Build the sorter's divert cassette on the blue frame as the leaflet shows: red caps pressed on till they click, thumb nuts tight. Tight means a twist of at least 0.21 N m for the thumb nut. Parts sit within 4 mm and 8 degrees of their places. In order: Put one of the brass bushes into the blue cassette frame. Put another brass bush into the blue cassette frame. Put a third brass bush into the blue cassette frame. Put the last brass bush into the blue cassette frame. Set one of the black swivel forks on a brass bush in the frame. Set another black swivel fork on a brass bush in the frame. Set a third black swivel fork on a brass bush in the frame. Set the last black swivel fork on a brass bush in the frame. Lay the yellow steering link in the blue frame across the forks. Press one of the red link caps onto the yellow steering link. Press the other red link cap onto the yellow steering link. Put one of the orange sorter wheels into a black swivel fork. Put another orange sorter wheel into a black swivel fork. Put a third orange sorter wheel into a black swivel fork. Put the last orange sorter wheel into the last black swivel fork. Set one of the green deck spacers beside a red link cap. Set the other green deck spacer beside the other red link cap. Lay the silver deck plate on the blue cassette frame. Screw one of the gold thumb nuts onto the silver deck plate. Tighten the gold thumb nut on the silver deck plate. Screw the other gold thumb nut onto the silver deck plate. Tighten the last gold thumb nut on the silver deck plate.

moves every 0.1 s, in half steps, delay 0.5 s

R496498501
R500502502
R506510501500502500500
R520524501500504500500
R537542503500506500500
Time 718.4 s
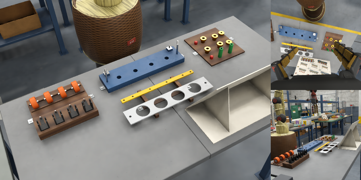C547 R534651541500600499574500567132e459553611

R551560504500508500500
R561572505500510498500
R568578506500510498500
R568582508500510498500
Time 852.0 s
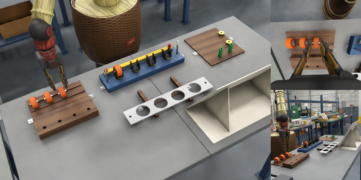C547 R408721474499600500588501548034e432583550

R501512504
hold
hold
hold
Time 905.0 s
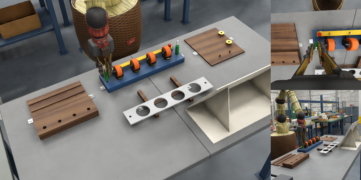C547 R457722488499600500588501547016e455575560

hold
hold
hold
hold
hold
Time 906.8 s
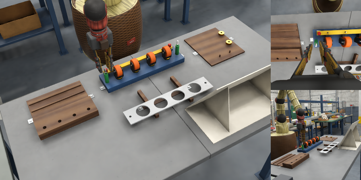C547 R457711488499600499588501547028e454570566

hold
hold
R508498499500494500540
R519500495500486500540
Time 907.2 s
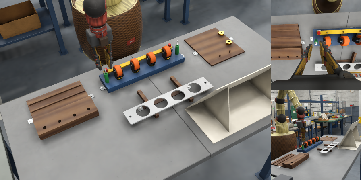C547 R457708488499600499588501547028e454569567

R540504486500474500540
R560506479500462500540
R578510470500448500540
R592514466500438498540
R598518463500434498536
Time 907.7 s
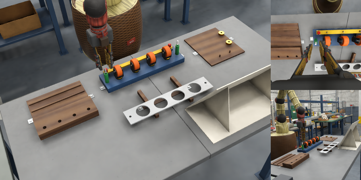C547 R458708487499600500586501551028e455570567

R597520461500434498500
R597520461498434498500
R600522463498434498500
R600522463498434498500
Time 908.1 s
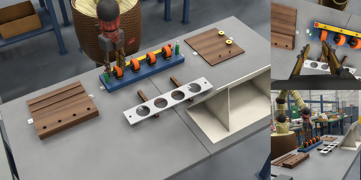C547 R473711481499600500564501577057e461573561

R598522463500434498500
R594522464500436498500
R590520464498440498500
R578516470498448498500
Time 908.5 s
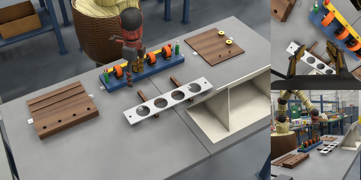C547 R493716473499600500523501597084e471580552

R563514476498456498500
R546518483498468498500
R531522489498478498500
R516520496500488498500
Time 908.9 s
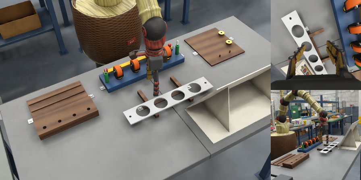C547 R513721465499600500478500598084e482589545

R506514499
hold
hold
R498496502
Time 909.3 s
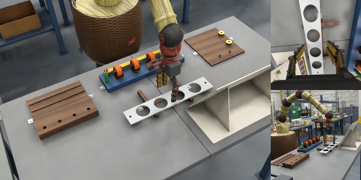C547 R524725461499600499455500589084e488595540

hold
hold
R500502502
R500510502
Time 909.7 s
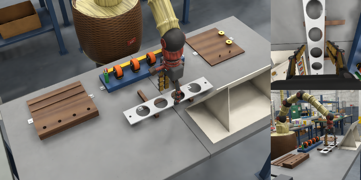C547 R524728460499600499453500588084e488597539

R499518504
R498520502
R498516502
R500510502
hold
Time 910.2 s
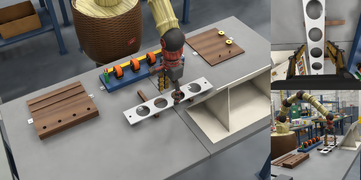C547 R524728460500600499453501588084e488597539

R500498502
hold
hold
R500496502500500500478
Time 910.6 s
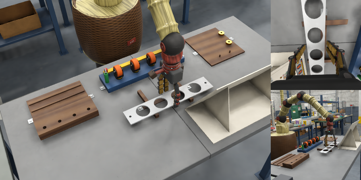C547 R524733460499600499453500588084e489600538

hold
hold
hold
hold
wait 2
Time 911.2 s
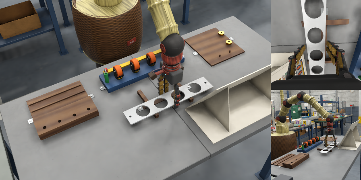C547 R524733460499600499453500588084e489600538

hold
R499492504
R499482504
R496462511
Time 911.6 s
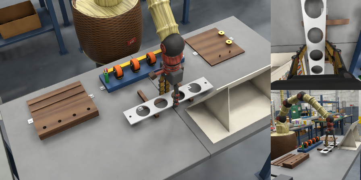C547 R524733460499600499453500588072e489600538

R489440524
R478432544
R467440566
R458450581500500500500
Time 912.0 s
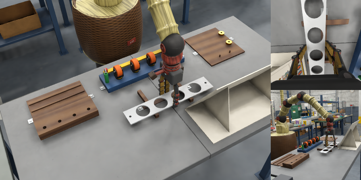C547 R524733461499600499453500588071e489599538

R453454592
R452452594
R450454599
R452456596
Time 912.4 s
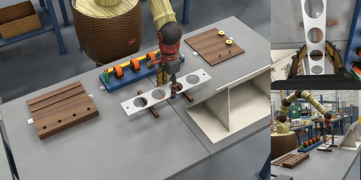C547 R520722468500600498453501588071e485589546

R452460594
R456466586
R461478577
R469492561
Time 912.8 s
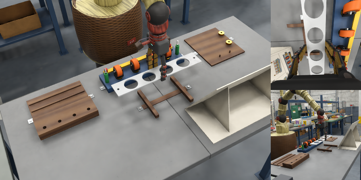C547 R510713487500600498453502588071e477576562

R475506546
R484514529
R492514513
R497510505
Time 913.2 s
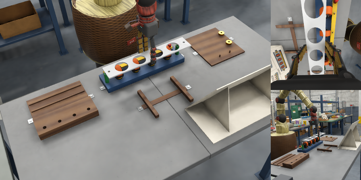C547 R502707504500600498453502588071e470567577

hold
hold
hold
hold
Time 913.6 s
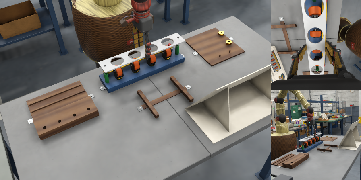C547 R498710510500600499453501588071e469566579

R500500502
R500506500
R498508500
R498506500
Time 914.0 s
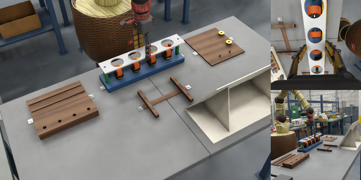C547 R498711510500600499453501588071e469566579

R498502502
hold
hold
hold
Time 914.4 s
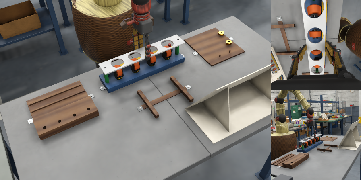C547 R498712510500600499453501588071e469567578

R500500502
R500508502
R498516502
R498520500
R498516502
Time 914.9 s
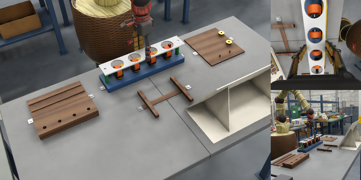C547 R498713510500600499453501588071e469568577

R498510502
hold
hold
hold
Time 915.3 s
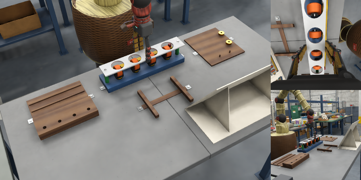C547 R498716510500600499453501588071e470569575

R498498502500500500512
hold
hold
hold
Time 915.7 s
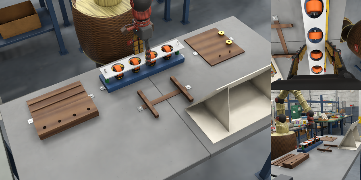C547 R498718510500600499453501588071e471570574

hold
hold
R500490502
R500480502
R507462505500496500500
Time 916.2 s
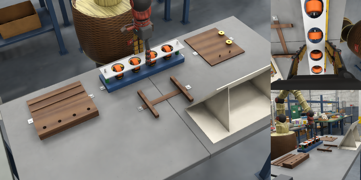C547 R498718510500600499453501588074e471570574

R518444509500492500500
R539440518500486500500
R565452529500478500500
R587474537500470500500
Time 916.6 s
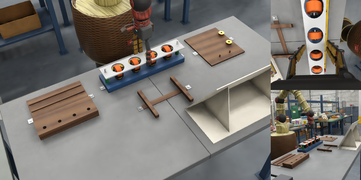C547 R498718510500600499453501588084e471569575

R599490540502466500500
R606498543502464500500
R606502545502464498500
R606500545500462498500
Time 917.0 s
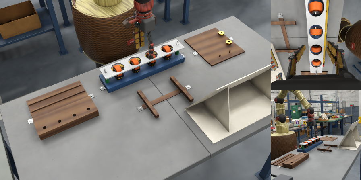C547 R504708513500600498447501585084e471565582

R604500545502462498500
R606500543502462498500
R606504543502464498500
R606510543502464498500
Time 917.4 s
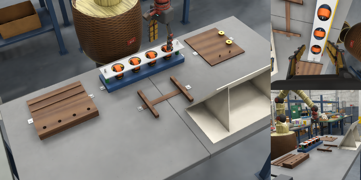C547 R524706521499600499429500570084e479566584

R606518543501464496500
R603524541501464496500
R601530539500464498500
R599534540500464498500
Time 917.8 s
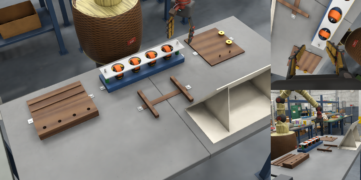C547 R546707530499600499413500549084e489569584

R599538540502464498500
R599536540501466496500
R597534538501466496500
R589530537499468496500
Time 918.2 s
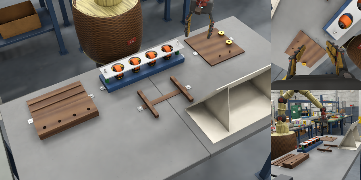C547 R567711538499600499403500526084e502575584

R578528533500472498500
R560526525500478498500
R543530516502484498500
R524530509
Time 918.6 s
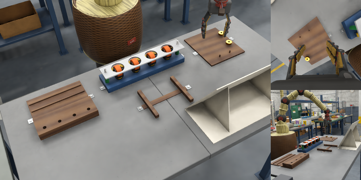C547 R588718546499600499400500501084e517584585

R509524503500496498500
R500512500
hold
hold
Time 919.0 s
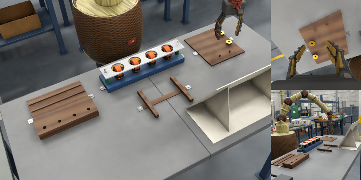C547 R603725553499600499401499483084e526592586

R498496500
hold
hold
hold
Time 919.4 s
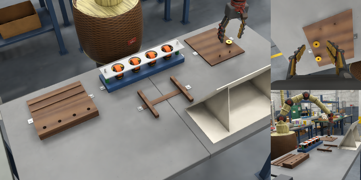C547 R606729553500600499402500480084e528594585

R496496499
R493494497
hold
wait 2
R498502502500500498460
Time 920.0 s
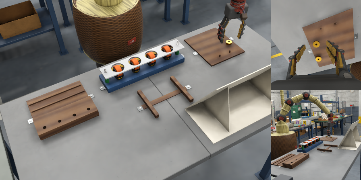C547 R606729553500600499402500480084e528594585

R498510500500500498460
R496518501500500500460
R496520501
R498516500
